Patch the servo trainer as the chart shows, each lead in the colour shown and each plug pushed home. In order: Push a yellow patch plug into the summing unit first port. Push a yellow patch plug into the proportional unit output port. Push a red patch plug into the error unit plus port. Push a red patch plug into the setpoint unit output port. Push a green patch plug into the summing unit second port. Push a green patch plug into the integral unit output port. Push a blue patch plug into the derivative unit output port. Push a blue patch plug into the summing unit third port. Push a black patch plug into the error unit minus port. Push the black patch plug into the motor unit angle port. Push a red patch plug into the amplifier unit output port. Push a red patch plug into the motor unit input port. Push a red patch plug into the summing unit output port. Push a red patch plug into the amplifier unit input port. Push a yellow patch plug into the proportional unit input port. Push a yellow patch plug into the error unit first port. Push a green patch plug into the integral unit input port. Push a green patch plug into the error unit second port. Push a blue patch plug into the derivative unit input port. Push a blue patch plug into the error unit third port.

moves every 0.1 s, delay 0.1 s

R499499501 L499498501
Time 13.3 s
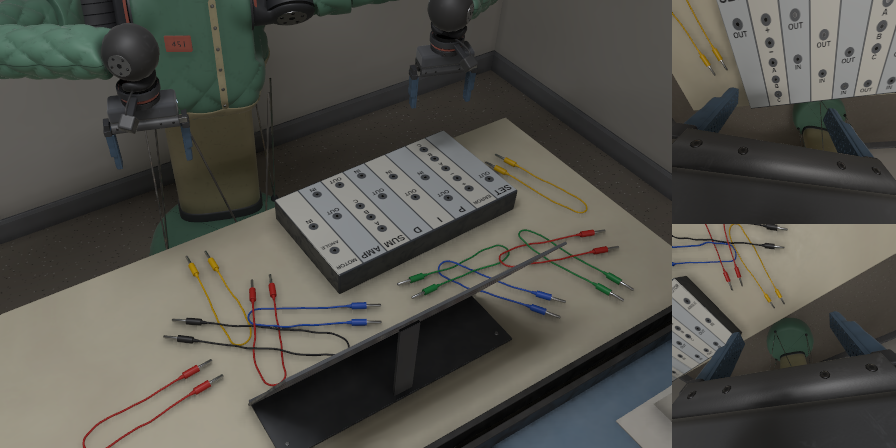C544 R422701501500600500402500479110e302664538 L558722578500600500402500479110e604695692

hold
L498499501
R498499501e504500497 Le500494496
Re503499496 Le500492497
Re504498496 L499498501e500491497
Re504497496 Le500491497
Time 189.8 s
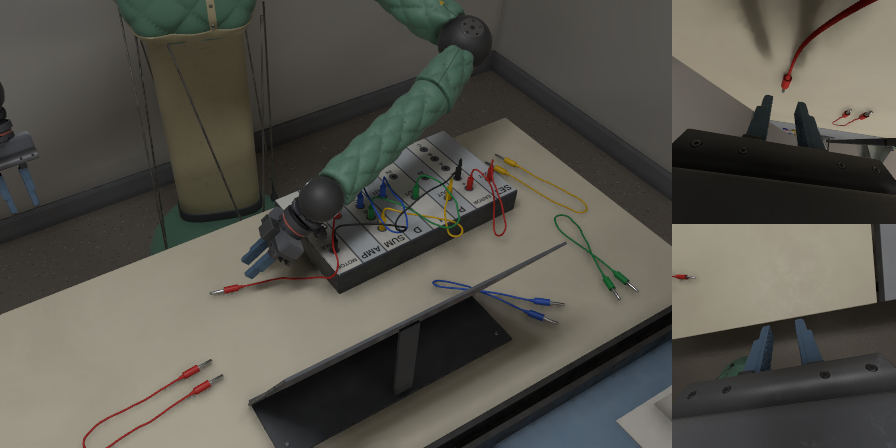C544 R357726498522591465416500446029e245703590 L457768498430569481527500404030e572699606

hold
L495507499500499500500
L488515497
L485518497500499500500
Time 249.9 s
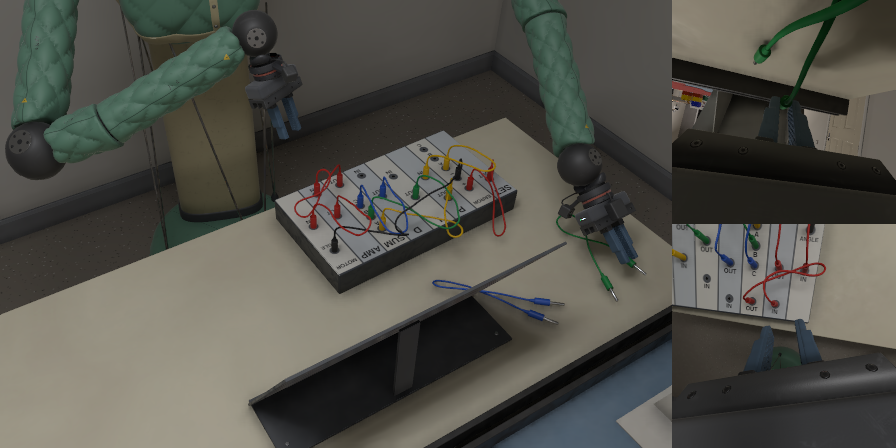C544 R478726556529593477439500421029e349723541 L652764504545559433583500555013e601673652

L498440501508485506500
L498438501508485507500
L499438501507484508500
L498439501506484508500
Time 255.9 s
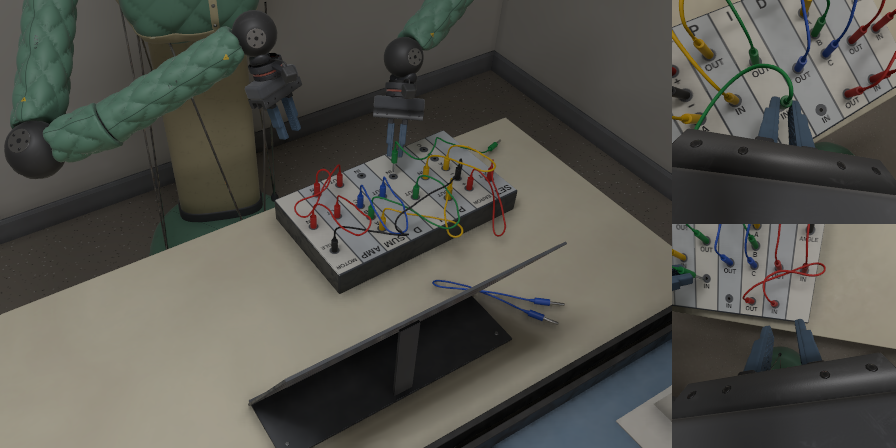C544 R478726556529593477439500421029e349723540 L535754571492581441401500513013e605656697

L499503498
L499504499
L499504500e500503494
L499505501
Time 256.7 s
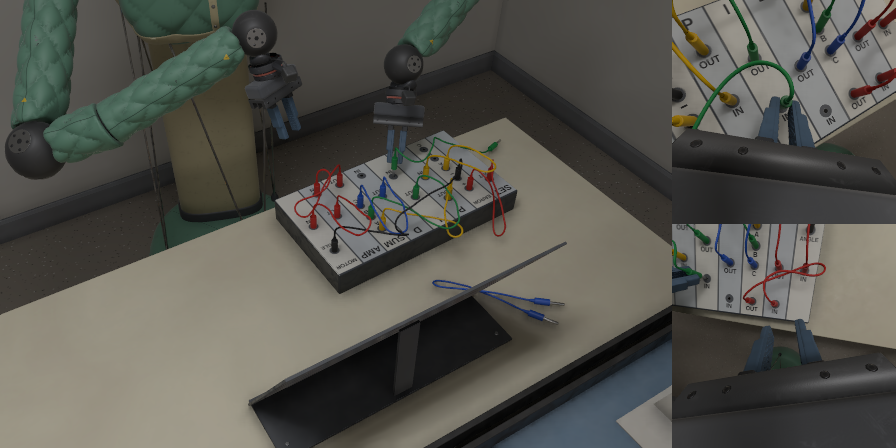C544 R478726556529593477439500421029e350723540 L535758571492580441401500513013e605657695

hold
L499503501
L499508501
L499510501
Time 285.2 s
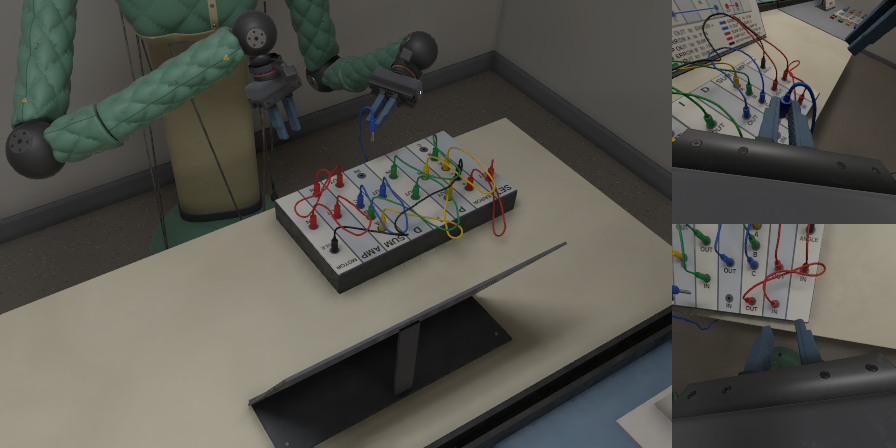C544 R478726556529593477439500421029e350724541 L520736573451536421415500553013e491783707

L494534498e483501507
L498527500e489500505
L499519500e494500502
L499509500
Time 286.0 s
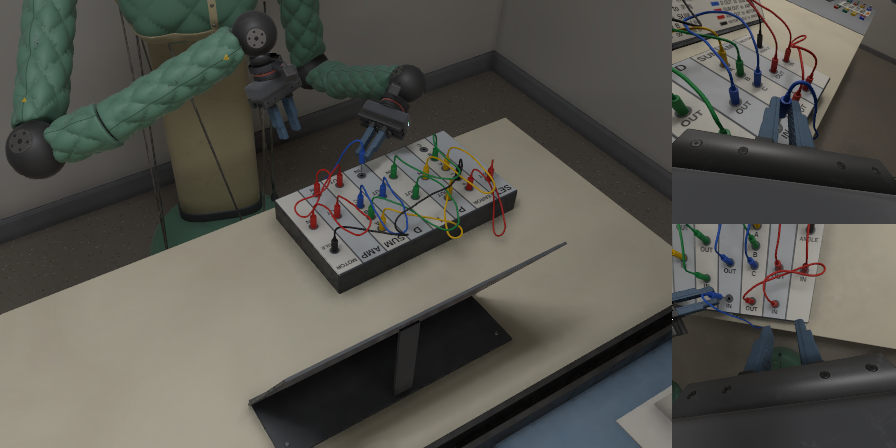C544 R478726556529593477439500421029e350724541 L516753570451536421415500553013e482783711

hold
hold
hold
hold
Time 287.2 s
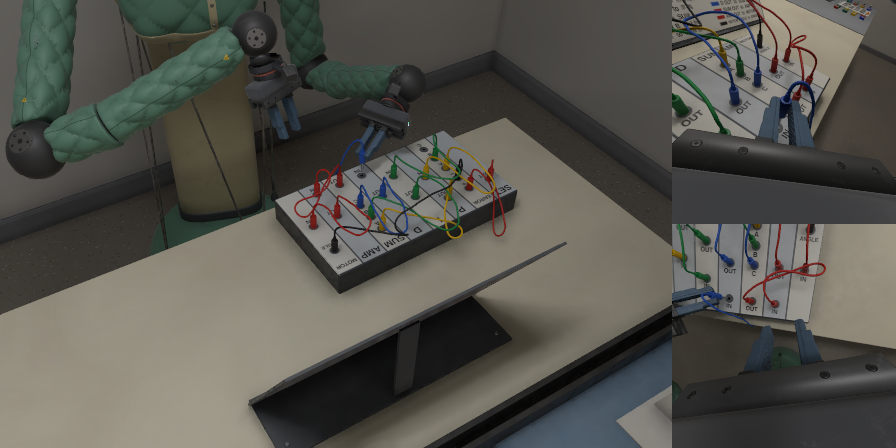C544 R478726556529593477439500421029e350724541 L516753570451536421415500553013e482783711

hold
hold
hold
hold
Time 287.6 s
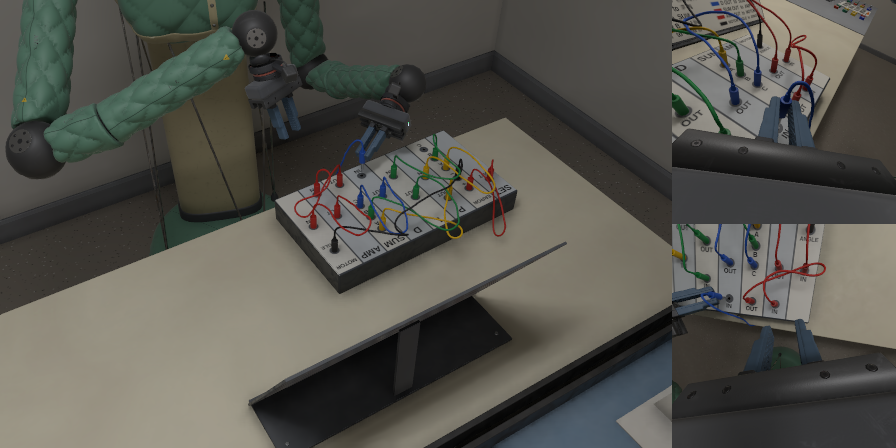C544 R478726556529593477439500421029e350724541 L516753570451536421415500553013e482783711

hold
hold
L499501501
L498503500499500501500
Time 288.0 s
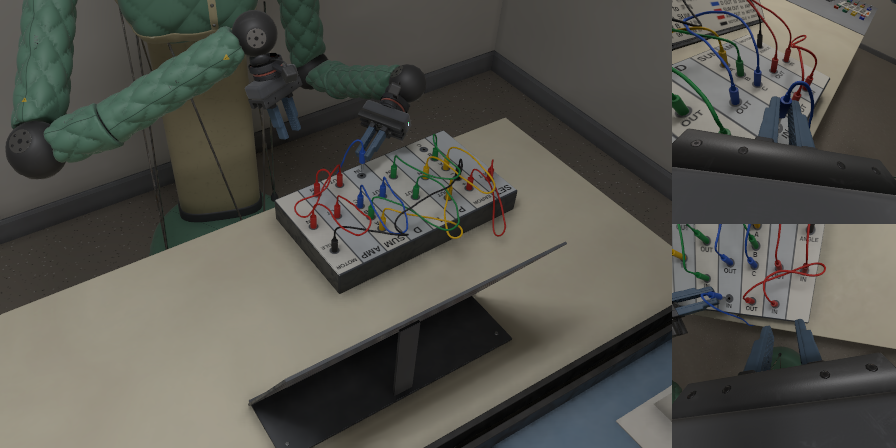C544 R478726556529593477439500421029e350724541 L516753570451536421415500553013e482783711

L498504500
L499504501
L499505501
L499505501
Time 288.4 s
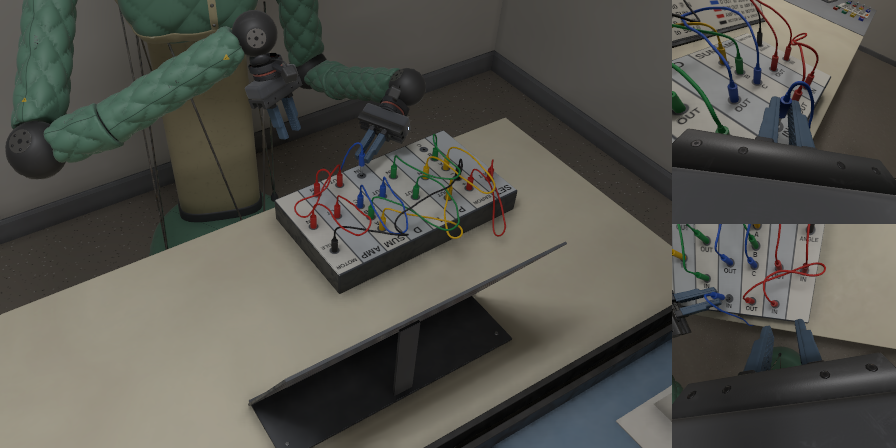C544 R478726556529593477439500421029e350724541 L516755570450535421415500553013e481783712

L499503501
hold
hold
hold
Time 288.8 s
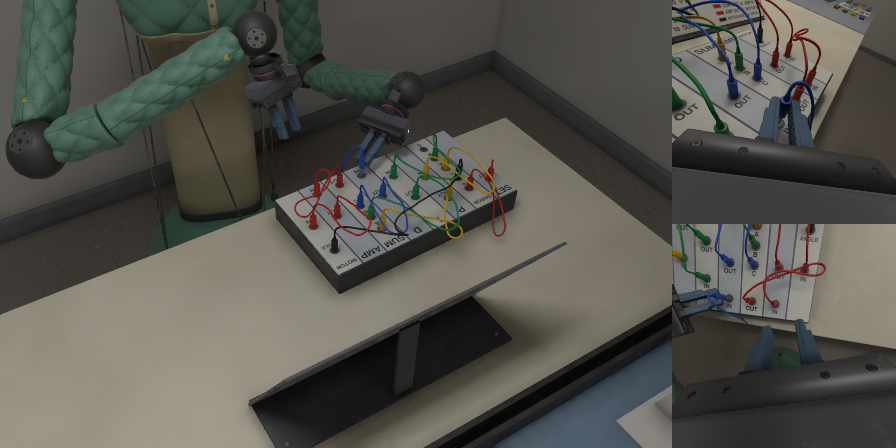C544 R478726556529593477439500421029e350724541 L516757570450535421415500553013e480783712

hold
hold
L499499501
L499504501
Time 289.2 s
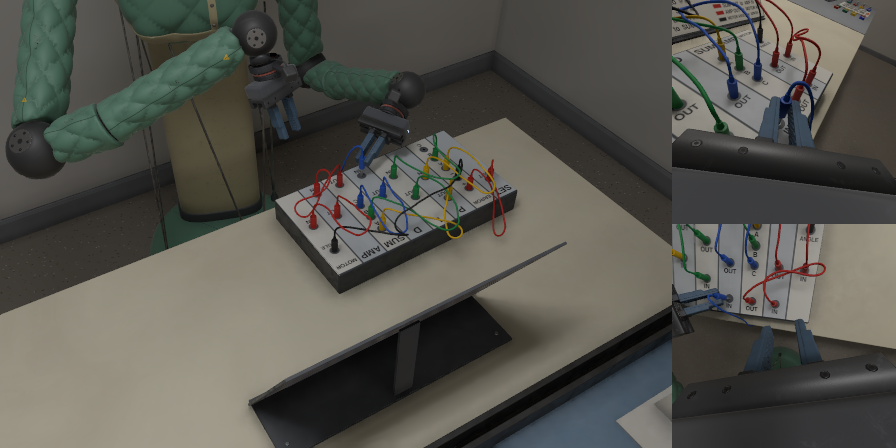C544 R478726556529593477439500421029e350724541 L516757570450535421415500553013e480783712

L499509501
L498510501e497501497
L498510500501500500500e497501496
L499509500e499501497
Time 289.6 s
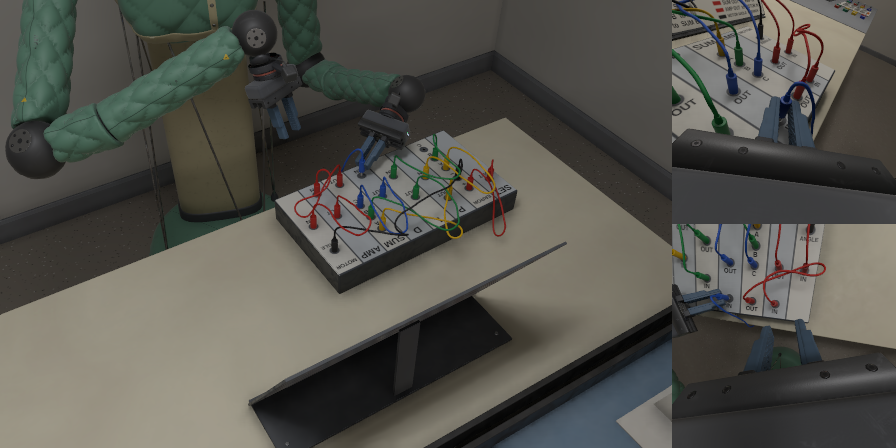C544 R478726556529593477439500421029e350724541 L516760570450535420415500553013e479783713

L499511501e500500498
L499510501
L499508501
hold
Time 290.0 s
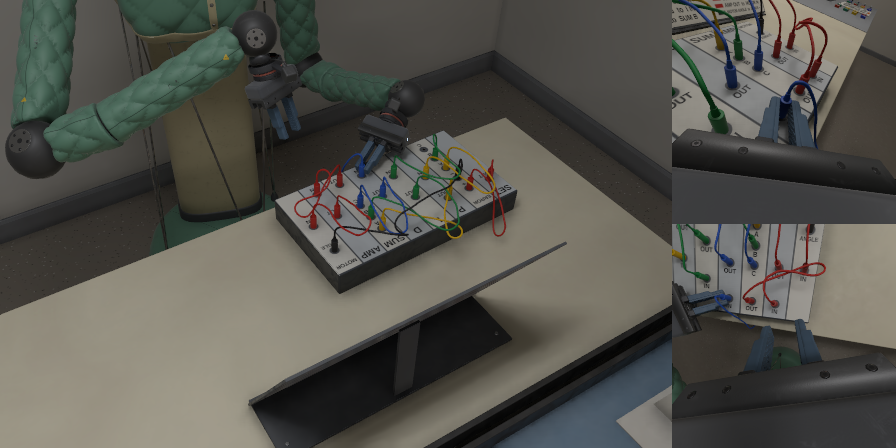C544 R478726556529593477439500421029e350724541 L516763570450534420415500553013e477783713

hold
L499501501
L499498501
L499497501
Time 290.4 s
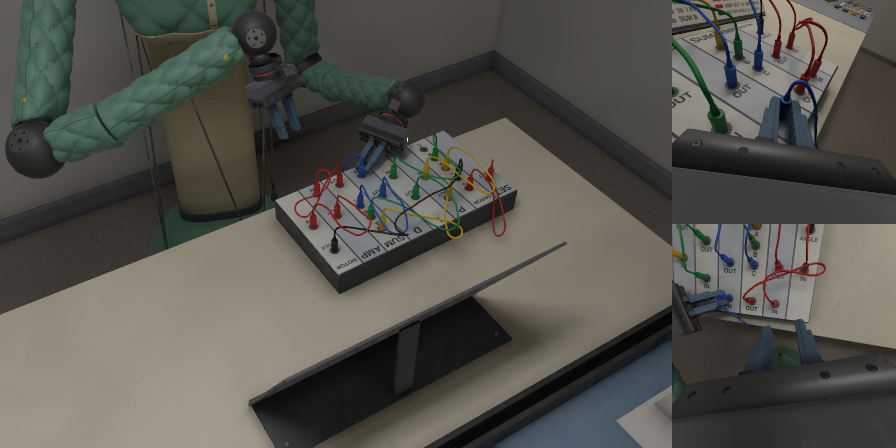C544 R478726556529593477439500421029e350724541 L516763570450534420415500553013e477783713

hold
hold
hold
hold
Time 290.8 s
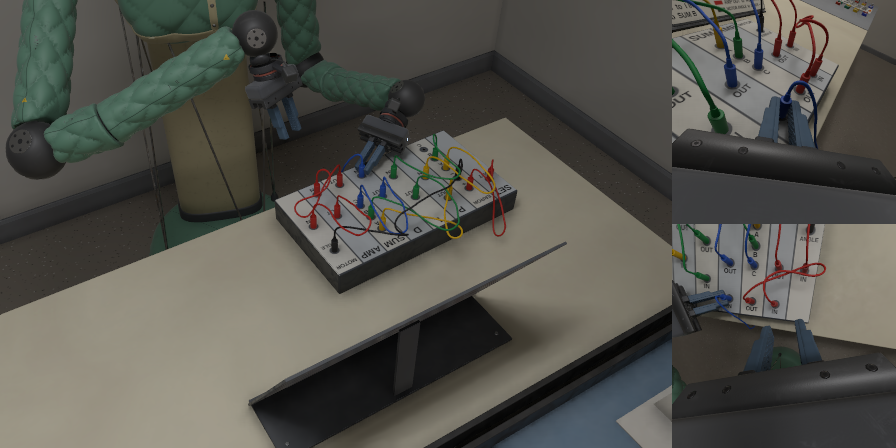C544 R478726556529593477439500421029e350724541 L516763570450536421415499553013e478783713

hold
hold
hold
hold
L499497501499500500517
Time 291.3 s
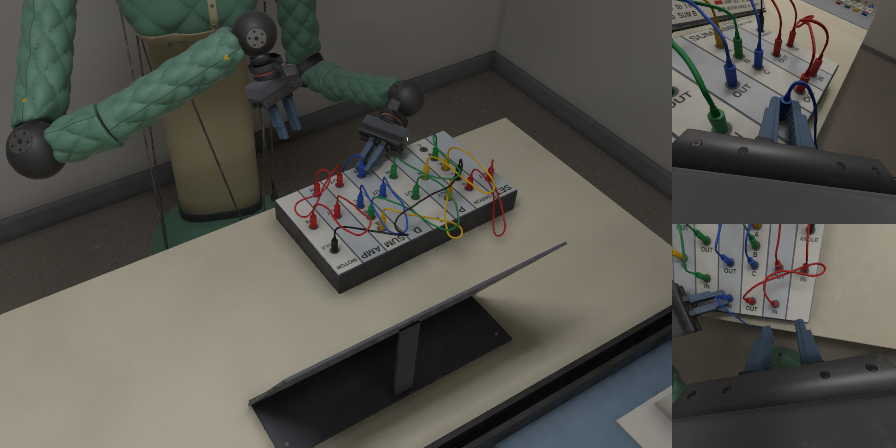C544 R478726556529593477439500421029e350723541 L516763570450536421415499553013e478783714

hold
hold
hold
hold
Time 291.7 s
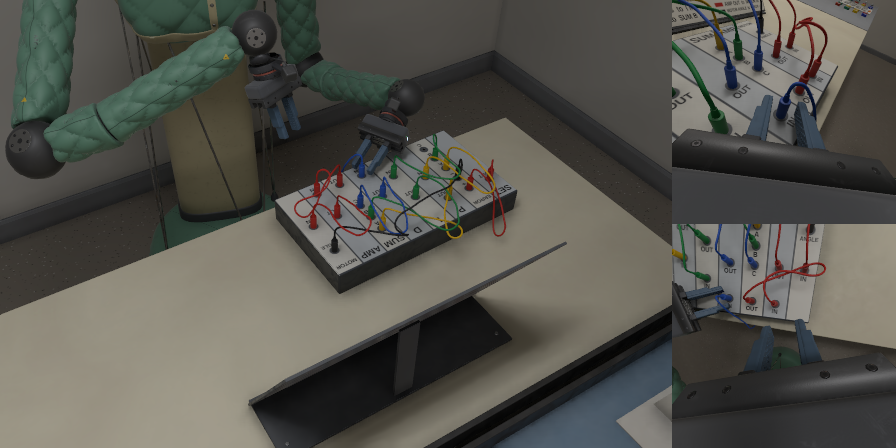C544 R478726556529593477439500421029e350723541 L516762570450535421415500553030e478783714

hold
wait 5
R496505513499500499500 L504489509
R494514525499500498500 L509476517e513498503
R494525533498499497500 L511463521501500499500e519498502
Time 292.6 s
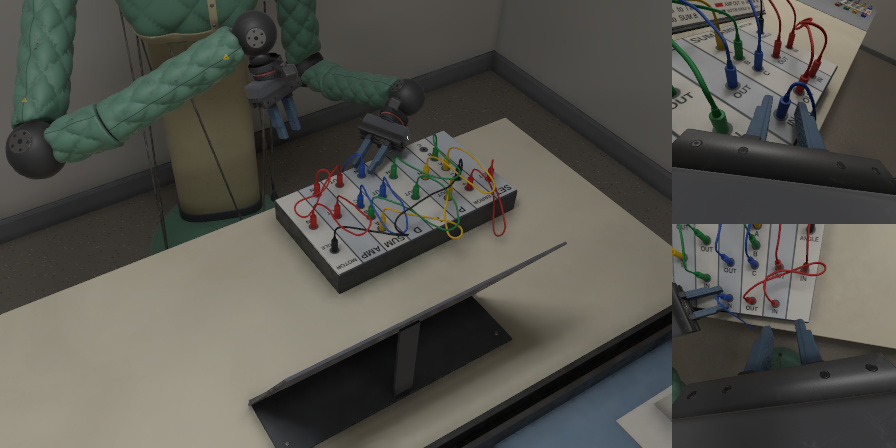C544 R478727558529593477439500421029e350725541 L517761571450535421415500553030e479783714

R495533535497499496500 L512454520502500499500e528498499
R497543533496499495500 L518452518506499497500e543495496
R500550529496498495500 L527454518510498494500e557492494
R503551524496498495500 L538467519511497493500e562487497
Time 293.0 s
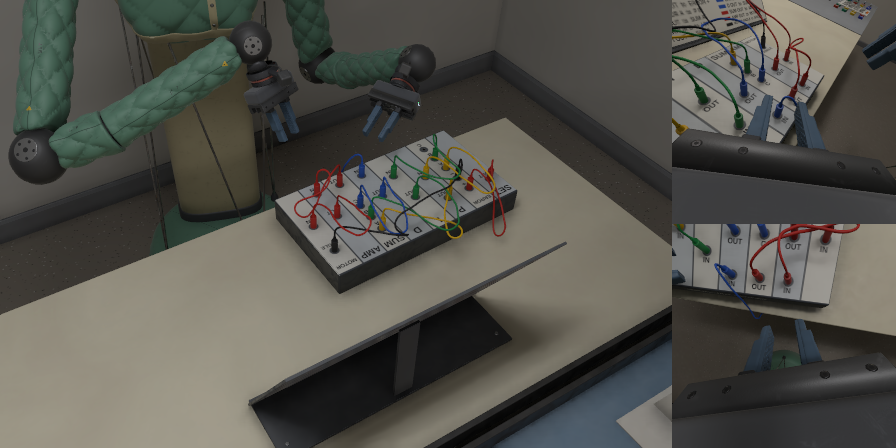C544 R476739571534590474439500420029e346735549 L522746579451538422415499553030e491781716

R504554521496498494500 L549478521512497493500e564483501
R505554518496498494500 L553485522513497493500e560479503
R505554515497499495500 L553489522513497493500e555476505
R506555513497499494500 L554491522513497493500e552474507
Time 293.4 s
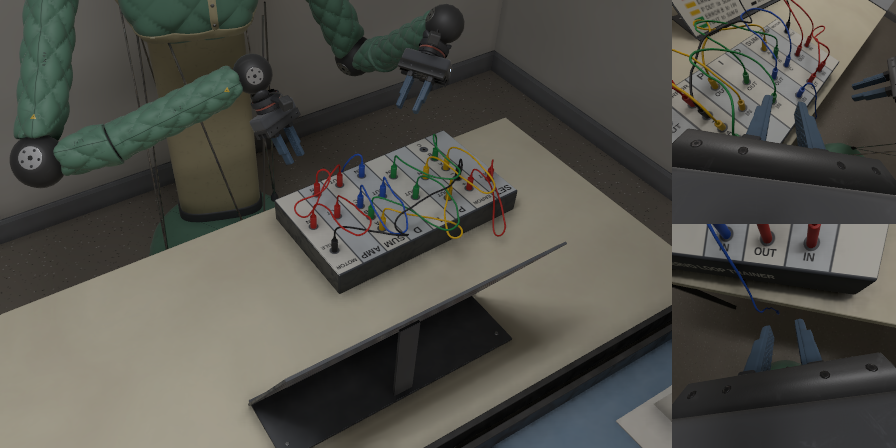C544 R479766581542585469442499419029e339746559 L544732589461559429412499548030e517774717

R507556511496498494500 L555493522513497493500e550473507
R507557509496498494500 L556494522513497493500e547471508
R508556507497498494500 L555495521513497493500e544470508
R509556506497498494500 L555496522513497493500e542468508
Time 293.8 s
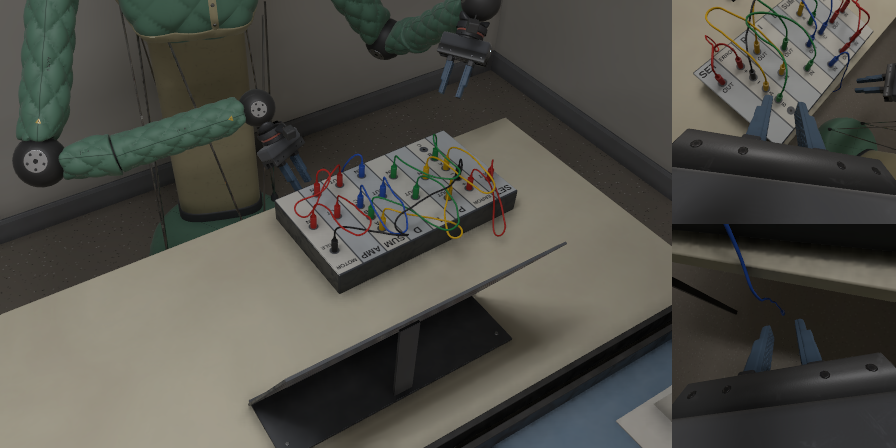C544 R482792586550580466444500417029e335755569 L569730598470575441410499544030e538762721

R509553505496499495500 L553497521513497494500e539466511
R508550504497499495500 L550497520512497494500e545451525
R507543502498499495500 L543497517510498495500e545440535
R506535501498499497500 L535497515507499496500e531455523
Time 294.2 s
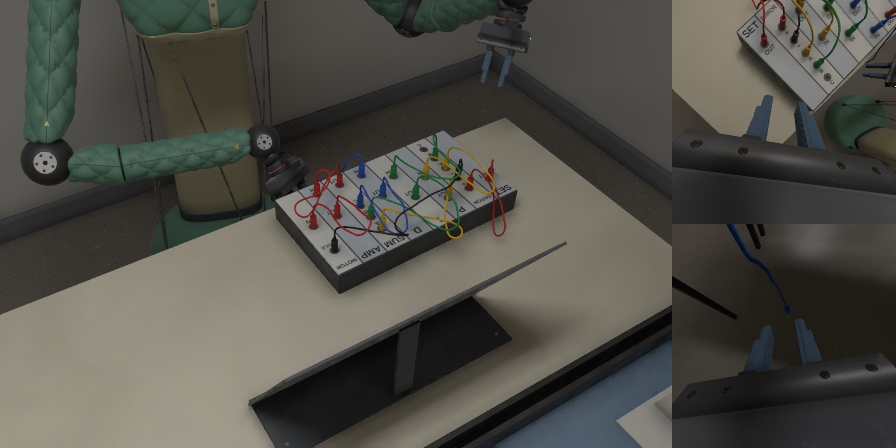C544 R486813589556575463445499416029e334762579 L591729606479586454409499541030e556745728

R505528501 L527497511503499498500e515478508
R502515500 L514499506501499499500
hold
hold
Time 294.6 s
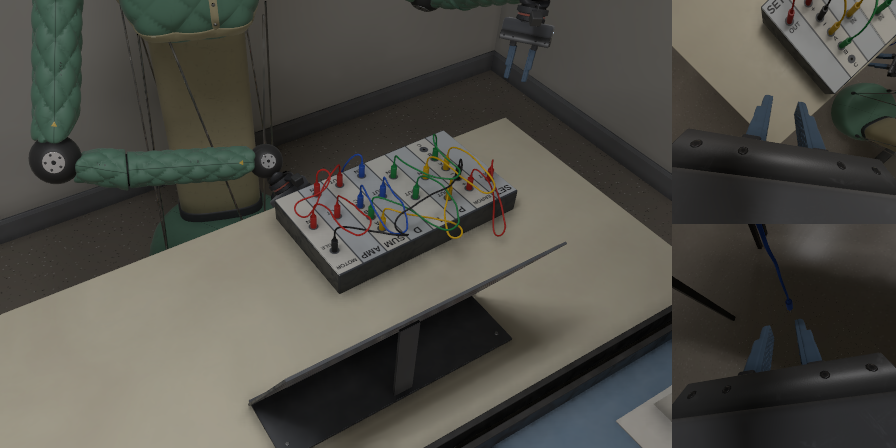C544 R489828589559572462447499415029e336766584 L605729611483591461408500539030e565733735

hold
hold
hold
R500499500
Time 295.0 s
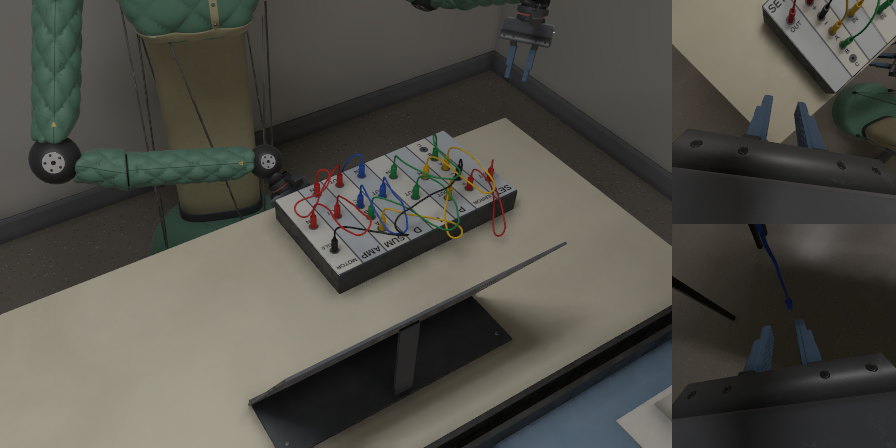C544 R489828589559572462447500415029e336766584 L606729611484591461408500539030e565733735

hold
R500498500
L499498501
hold
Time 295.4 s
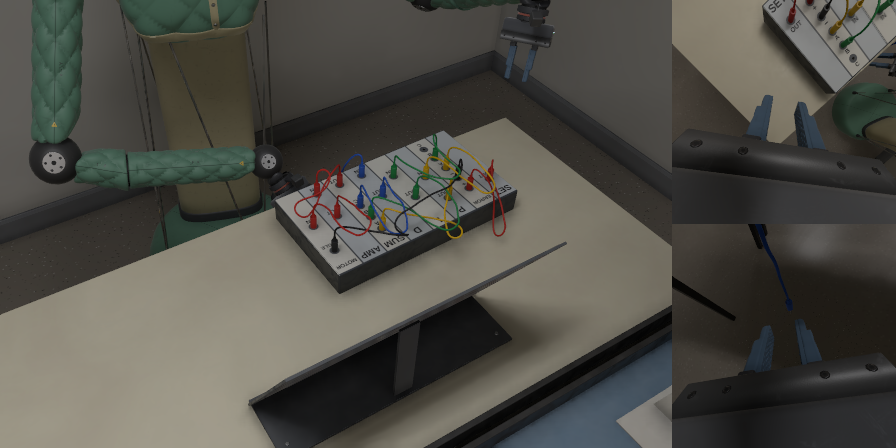C544 R489828589559572463447500416029e336766584 L606729611484591461408500539030e565733735

hold
R504509496500500499500
R509519492
R512526488500500498500e517504503
R515529485500500497500e520504503
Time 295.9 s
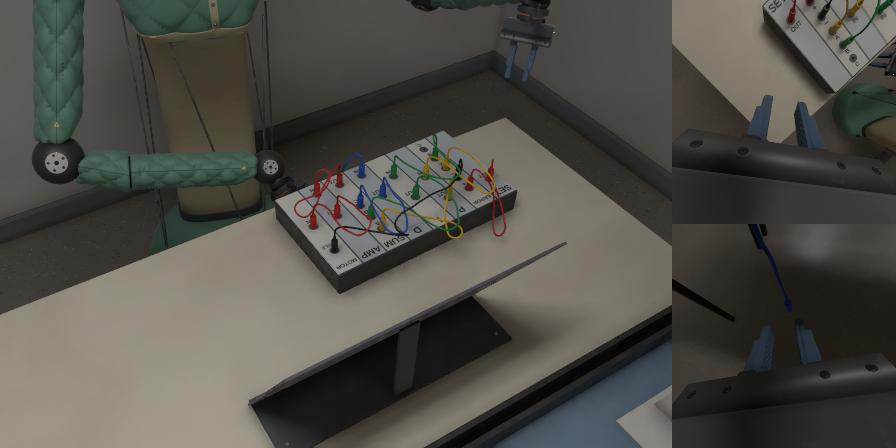C544 R491833587559571463446500416029e338767585 L606729611484591461408500539030e565733735

R516528485e522504504
R516524487500500498500e523504504
R514517488
R512512490
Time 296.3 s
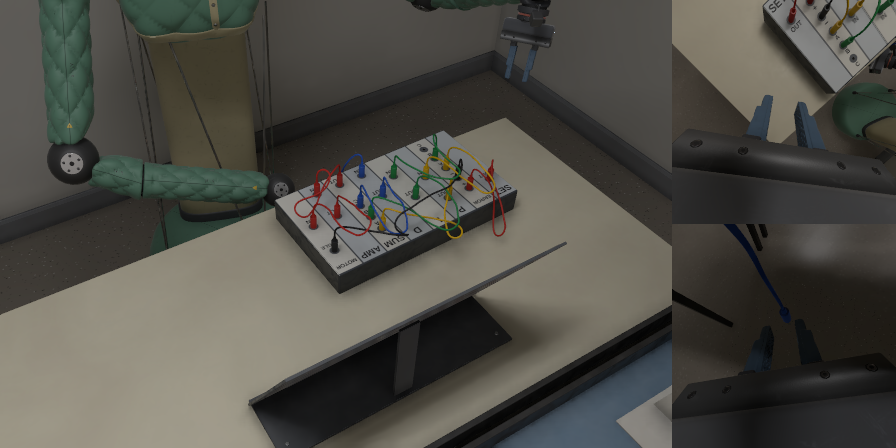C544 R499846581562569463447502416029e346768587 L606729611484591461408500539030e565733735

R509507493
R506504496
R503501499
hold
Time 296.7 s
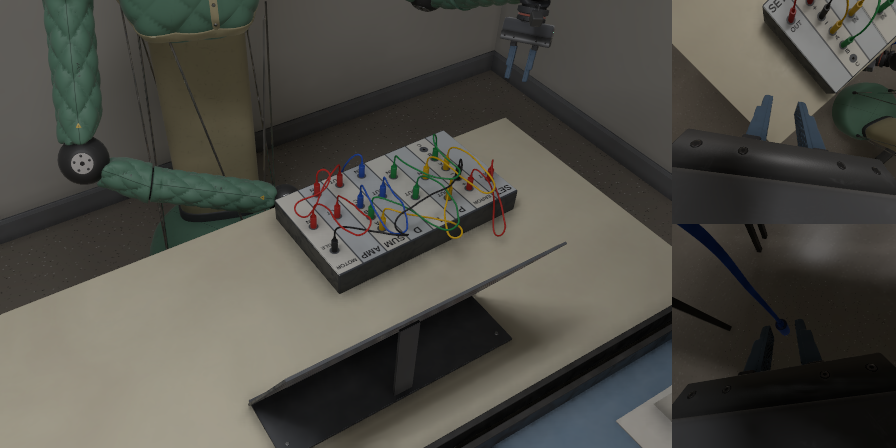C544 R503850577562569463447502416029e351769587 L606729611484591461408500539030e565733735

hold
R499498500500500500471
hold
hold
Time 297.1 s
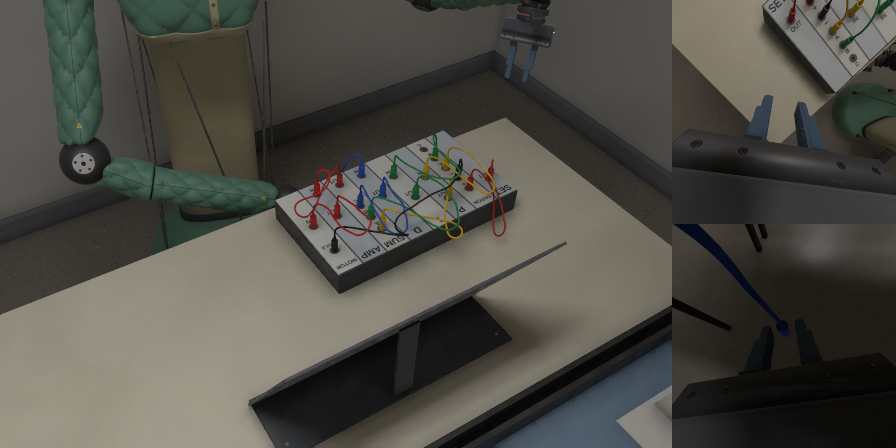C544 R503850577562569463447502416026e351769587 L606729611484591461408500539030e565733735

hold
hold
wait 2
Re501506511
Re499510519
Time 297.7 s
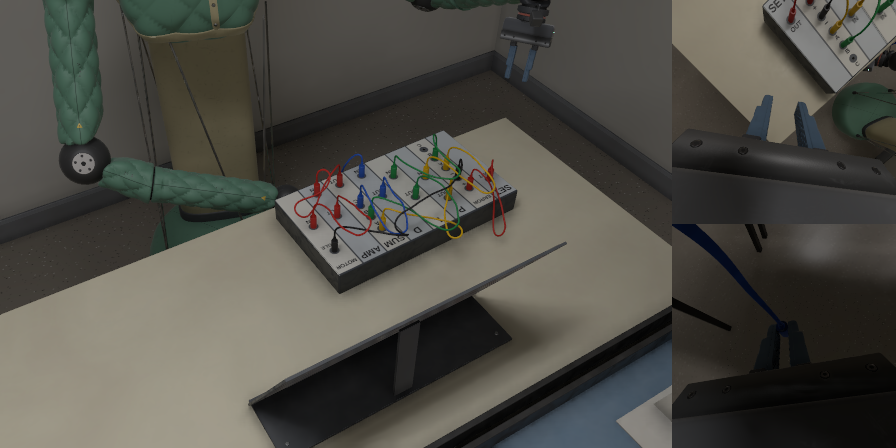C544 R503850577562569463447502416013e351769587 L606729611484591461408500539030e565733735

R499499501e500510519
R502496505e502509516
R506491514
R512484522500501500500
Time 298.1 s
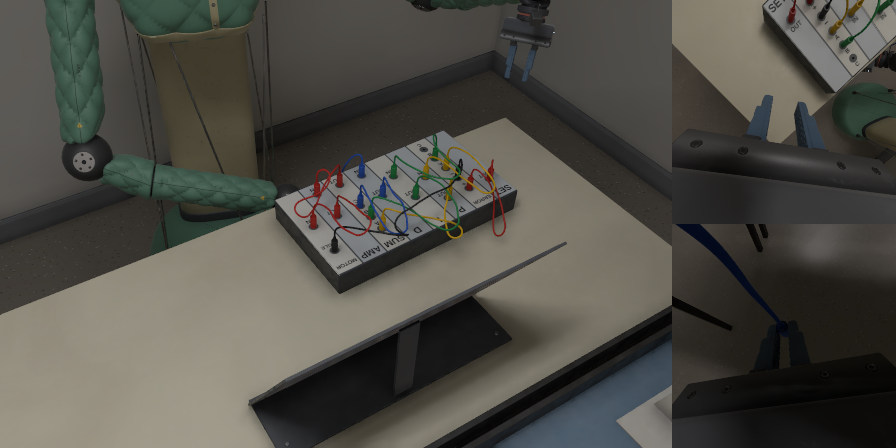C544 R504849579562569463447502415013e350773595 L606729611484591461408500539030e565733735

R517479531
R521474537e521506514
R523470539499501500500e524505514
R524468540e527505515
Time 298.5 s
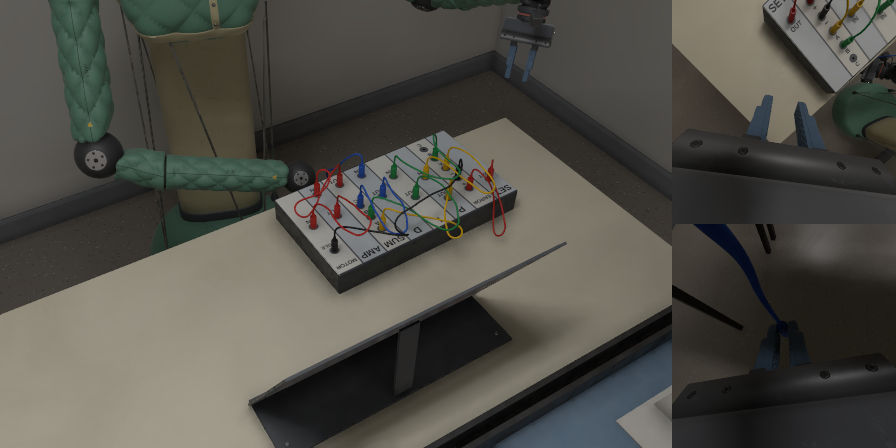C544 R512840592561569462446502416013e355776601 L606729611484591461408500539030e565733735

R527464540500501500500e530504516
R527463535e532503515
R527460534500501501500e534501514
R527459531e536500513
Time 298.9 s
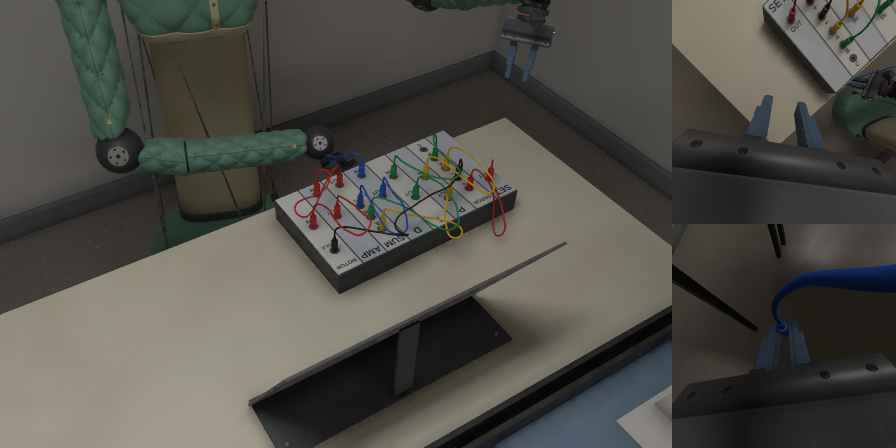C544 R524825609560570461445502417013e366778607 L606729611484591461408500539030e565733735

R529455528499501500500e538498512
R527455523499502500500e538496511
R526451520e540490500
R524448517500501500500e545478476
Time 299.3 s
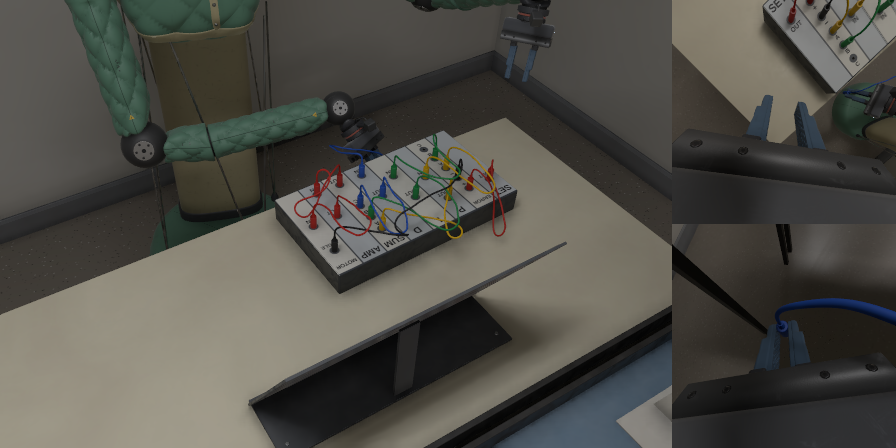C544 R537806621559570459443501418013e380777613 L606729611484591461408500539030e565733735

R520448513e547468459
R516449509500501501500e545464457
R514447506e543463462
R511448504e540460464
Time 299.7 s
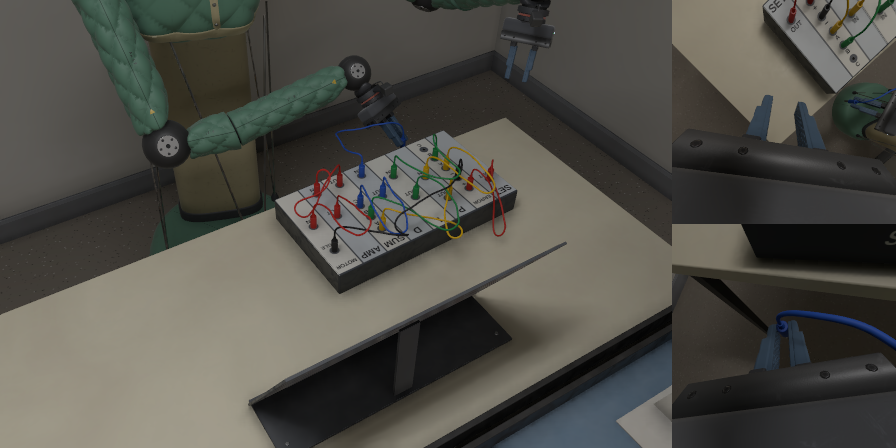C544 R545786625558570458442500419013e398765598 L606729611484591461408500539030e565733735

R508447501500501500500e536459466
R505447499e532461471
R504449496500501501500e528463475
R504450494e527460474
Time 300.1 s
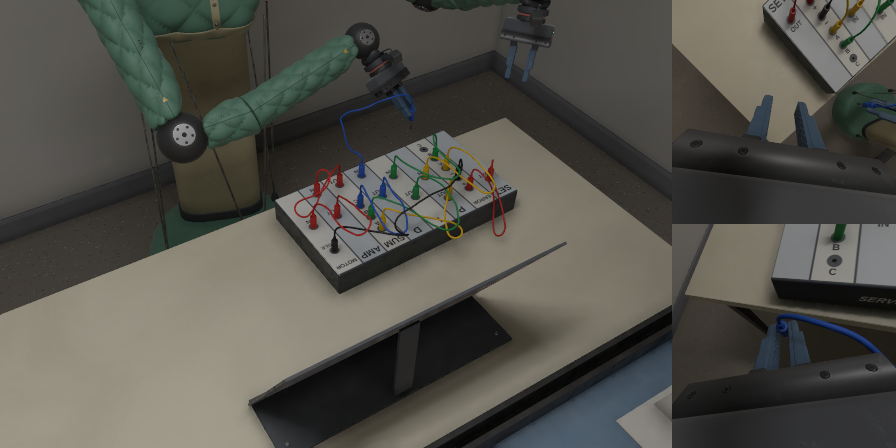C544 R549761625558570458441500419013e412749583 L606729611484591461408500539030e565733735

R503453490e524458473
R504452487500501500500e520462478
R504456484e516466482
R506456476e511470482
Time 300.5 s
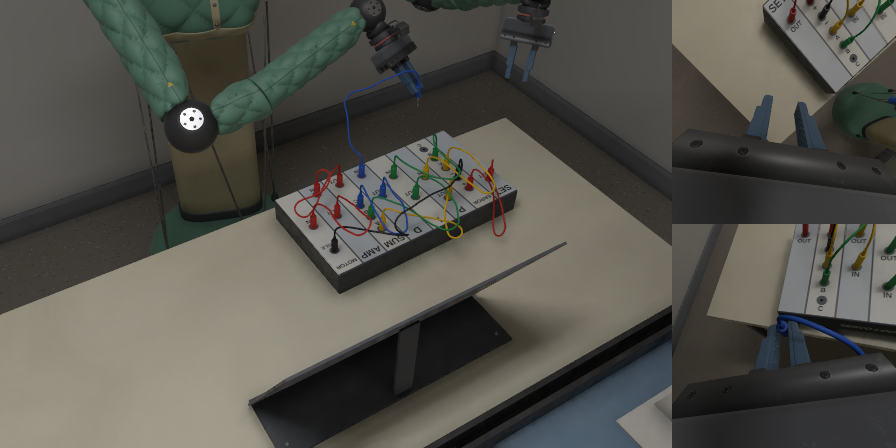C544 R552741620556570457440500420013e421732572 L606729611484591461408500539030e565733735

R509458466e506475483
R510468457e500480484
R510479451e495484485
R506501455e489494488
